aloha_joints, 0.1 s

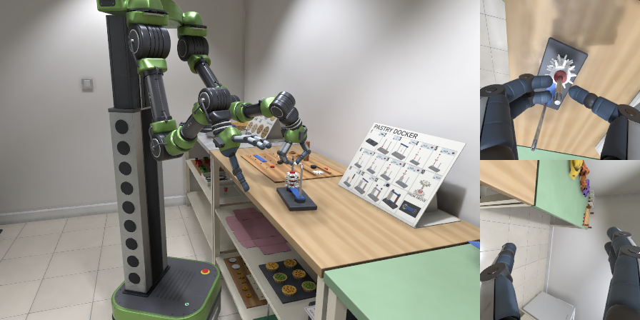R joints 35 9 121 0 -106 -1, 533 -537 226, 74 -50 -45, 37 -25 89, 126, tips 0 -75 146, 12 74 147, -12 74 147. L joints -39 42 60 -36 -92 -108, 612 -140 128, -4 -3 -100, 79 60 -5, 21, tips 0 20 129, 12 -18 131, -12 -18 131. Torso joints 676. Base. Camera 691 -1395 482, -22 94 -26, 97 23 1
[-0.687, 0.740, 1.055, -0.626, -1.609, -1.888, 0.16, 0.000, 0.020, 0.129, 0.012, -0.018, 0.131, -0.012, -0.018, 0.131, 0.613, 0.152, 2.111, 0.004, -1.858, -0.012, 1.00, 0.000, -0.075, 0.146, 0.012, 0.074, 0.147, -0.012, 0.074, 0.147, 0.676, 0.000, 0.000, 0.000]

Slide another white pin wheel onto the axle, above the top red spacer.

[-0.657, 0.732, 1.207, -0.643, -1.745, -1.946, 0.37, 0.000, 0.033, 0.130, 0.012, -0.031, 0.131, -0.012, -0.032, 0.131, 0.613, 0.152, 2.112, 0.003, -1.858, -0.012, 1.00, 0.000, -0.075, 0.146, 0.012, 0.074, 0.147, -0.012, 0.074, 0.147, 0.676, 0.000, 0.000, 0.000]
